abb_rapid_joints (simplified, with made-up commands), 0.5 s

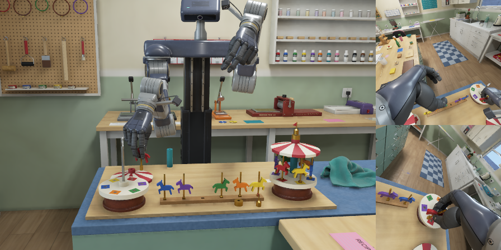R joints -6 46 14 80 -20 -85 7, 637 -268 155, 4 -5 -100, 94 -34 6, 3, tips 15 38 124, 24 55 126, 6 56 125, -10 42 56, -22 42 51. L joints -15 89 6 51 9 -96 27, 666 -6 434, 0 -50 -87, -100 0 0, 47, tips 15 -16 125, 24 -78 125, 7 -78 125, -10 -41 66, -21 -39 60. Torso joints 633. Base. Camera 1675 -220 470, -97 10 -21, 10 100 1
T_ROB_R: MoveAbsJ [-6.5,46.2,14.5,79.8,-20.3,-84.7,6.6], v10, fine, tool0;
T_ROB_R: g_MoveTo 2.6;
T_ROB_R: Set_thumb [14.8,37.8,124.1];
T_ROB_R: Set_index [24.3,54.8,125.6];
T_ROB_R: Set_middle [5.9,56.2,125.2];
T_ROB_R: Set_ring [-10.3,42.0,56.2];
T_ROB_R: Set_little [-22.0,42.1,50.6];
T_ROB_L: MoveAbsJ [-15.0,88.7,6.5,51.2,8.6,-95.9,27.1], v10, fine, tool0;
T_ROB_L: g_MoveTo 46.8;
T_ROB_L: Set_thumb [15.1,-16.2,124.6];
T_ROB_L: Set_index [23.6,-77.9,125.5];
T_ROB_L: Set_middle [6.8,-78.2,125.4];
T_ROB_L: Set_ring [-9.5,-40.7,66.1];
T_ROB_L: Set_little [-21.3,-39.5,60.0];
Set_torso [632.8];
Set_base [0.0,0.0,0.0];

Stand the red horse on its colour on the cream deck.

T_ROB_R: MoveAbsJ [-3.3,44.1,15.9,78.7,-18.9,-81.0,4.9], v100, fine, tool0;
T_ROB_R: g_MoveTo 0.0;
T_ROB_R: Set_thumb [17.0,57.6,116.0];
T_ROB_R: Set_index [21.6,44.7,121.6];
T_ROB_R: Set_middle [5.3,47.9,120.7];
T_ROB_R: Set_ring [-10.1,41.9,56.5];
T_ROB_R: Set_little [-21.6,42.1,50.4];
T_ROB_L: g_MoveTo 47.2;
T_ROB_L: Set_thumb [15.2,-15.9,124.6];
T_ROB_L: Set_index [23.6,-77.6,125.6];
T_ROB_L: Set_middle [6.8,-78.4,125.4];
T_ROB_L: Set_ring [-9.9,-40.4,65.9];
T_ROB_L: Set_little [-21.1,-39.5,60.1];
Set_base [-0.2,-0.2,0.0];
